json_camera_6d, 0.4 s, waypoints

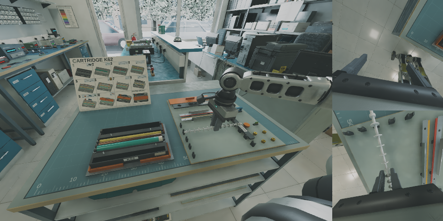R 207 66 498, 0 80 60, -20 -59 78, 17. L -478 155 133, 0 80 60, 91 -25 34, 110. Base. Head -25 37. Camera 424, 0 -80 -60
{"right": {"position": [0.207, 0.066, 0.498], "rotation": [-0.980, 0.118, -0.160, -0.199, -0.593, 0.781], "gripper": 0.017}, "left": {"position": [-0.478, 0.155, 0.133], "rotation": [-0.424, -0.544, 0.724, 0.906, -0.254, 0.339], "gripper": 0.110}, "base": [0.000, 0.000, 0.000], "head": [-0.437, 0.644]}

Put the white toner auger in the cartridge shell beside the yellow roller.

{"right": {"position": [0.045, 0.045, 0.486], "rotation": [-0.980, 0.120, -0.159, -0.199, -0.591, 0.782], "gripper": 0.000}, "left": {"position": [-0.478, 0.155, 0.134], "rotation": [-0.424, -0.544, 0.724, 0.906, -0.255, 0.339], "gripper": 0.110}, "base": [0.000, 0.000, 0.000], "head": [-0.437, 0.644]}
